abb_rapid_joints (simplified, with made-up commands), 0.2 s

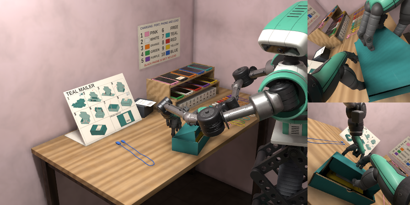R joints 70 27 -98 122 2 -96 99, 438 8 105, 39 -1 -92, 92 -4 39, 41, tips 16 20 124, 24 75 125, 7 76 125, -10 41 66, -22 40 59. L joints 71 25 -74 65 100 -65 -54, 542 33 60, -8 0 -100, -8 100 1, 75, tips 14 -2 124, 24 -92 126, 7 -92 125, -10 -40 66, -21 -40 59. Torso joints 277. Base. Camera -32 1623 921, 37 -85 -38, -92 -39 -2
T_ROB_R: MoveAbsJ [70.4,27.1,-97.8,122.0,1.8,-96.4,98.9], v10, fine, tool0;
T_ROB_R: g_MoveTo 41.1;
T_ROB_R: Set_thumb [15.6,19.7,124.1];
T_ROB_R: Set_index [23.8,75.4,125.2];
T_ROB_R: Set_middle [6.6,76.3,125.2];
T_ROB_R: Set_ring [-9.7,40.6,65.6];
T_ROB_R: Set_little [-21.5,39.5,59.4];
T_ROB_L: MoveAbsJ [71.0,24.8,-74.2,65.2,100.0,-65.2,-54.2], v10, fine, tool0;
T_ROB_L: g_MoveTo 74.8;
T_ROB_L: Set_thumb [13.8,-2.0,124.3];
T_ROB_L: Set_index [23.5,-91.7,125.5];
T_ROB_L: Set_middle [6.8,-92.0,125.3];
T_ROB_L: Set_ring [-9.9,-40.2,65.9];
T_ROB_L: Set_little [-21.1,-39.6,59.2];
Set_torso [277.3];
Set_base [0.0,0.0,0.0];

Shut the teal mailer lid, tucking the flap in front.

T_ROB_R: MoveAbsJ [68.5,25.8,-103.0,120.7,-7.9,-98.2,102.8], v150, fine, tool0;
T_ROB_R: g_MoveTo 25.2;
T_ROB_R: Set_thumb [15.6,26.2,123.1];
T_ROB_R: Set_index [22.8,68.7,124.2];
T_ROB_R: Set_middle [5.7,68.7,123.2];
T_ROB_R: Set_ring [-9.7,40.6,62.7];
T_ROB_R: Set_little [-20.5,39.5,56.4];
T_ROB_L: MoveAbsJ [70.7,24.7,-74.3,65.1,99.9,-65.0,-54.2], v10, fine, tool0;
T_ROB_L: g_MoveTo 75.0;
T_ROB_L: Set_thumb [17.7,-2.0,124.3];
T_ROB_L: Set_index [23.9,-91.5,125.5];
T_ROB_L: Set_middle [6.7,-92.2,125.3];
T_ROB_L: Set_ring [-9.9,-40.1,65.7];
T_ROB_L: Set_little [-20.8,-39.6,59.2];
Set_torso [278.8];
Set_base [-0.1,0.1,0.0];
